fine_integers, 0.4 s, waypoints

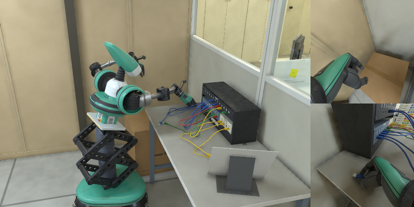R 753 -62 775, 64 -8 -76, -6 -100 5, 2, tips 15 35 125, 15 61 126, 7 43 74, -10 40 66, -21 39 59. L 490 345 963, 14 -17 -98, -76 -65 0, 14, tips 15 -27 124, 15 -68 126, 6 -43 74, -10 -40 66, -21 -39 59. Base. Camera -694 -1768 1776, 48 77 -41, 85 -53 0
75304,-6209,77512,28867,-655,10548,211,1547,3496,12482,1542,6098,12564,665,4315,7357,-958,4012,6568,-2100,3882,5943,48991,34512,96293,27501,-12741,3067,1378,1505,-2659,12403,1513,-6761,12561,646,-4312,7427,-1006,-3991,6584,-2146,-3853,5941,0,0,0

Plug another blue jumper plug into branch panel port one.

75304,-6210,77267,28842,-770,10532,0,1713,5841,11439,2029,3688,11610,669,4329,6895,-955,4013,6102,-2100,3882,5643,49002,34497,96159,27486,-12740,3086,1324,1515,-2639,12406,1493,-6772,12544,640,-4323,7449,-1009,-3993,6554,-2121,-3853,5941,29,18,1
